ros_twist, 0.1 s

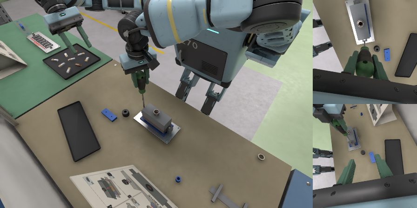R 503 -260 1166, 6 66 -75, 100 -9 1, 49. L 428 -48 1071, 0 1 -100, 90 -43 0, 33. Base. Camera 731 288 1504, -47 -41 -78, -65 76 -1

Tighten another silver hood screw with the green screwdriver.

right_twist: {linear: {x: 0.000, y: 0.000, z: 0.000}, angular: {x: 0.00, y: 0.00, z: 0.00}}
right_gripper: {position: 0.049}
left_twist: {linear: {x: 0.000, y: 0.000, z: 0.000}, angular: {x: 0.00, y: 0.00, z: 0.00}}
left_gripper: {position: 0.000}
cmd_vel: {linear: {x: 0.000, y: 0.000}, angular: {z: 0.00}}
